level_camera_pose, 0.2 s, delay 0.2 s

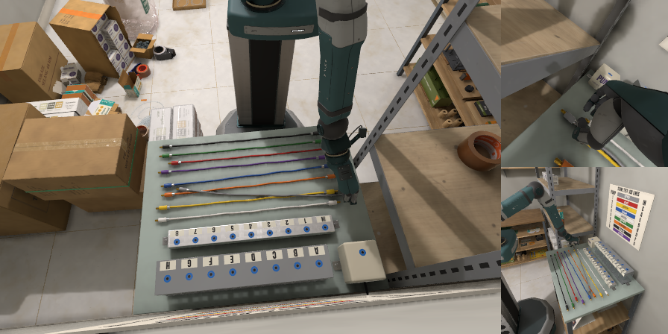R 267 794 299, 18 98 -1, 18 -4 -98, 8, tips 18 31 106, 18 64 108, 7 44 75. Base. Camera 827, -3 90 44, 100 3 0
R567698325518598499518496402008t500500500i500500500m500500500 B500500500

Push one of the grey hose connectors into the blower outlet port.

R567706325517599499519496402008
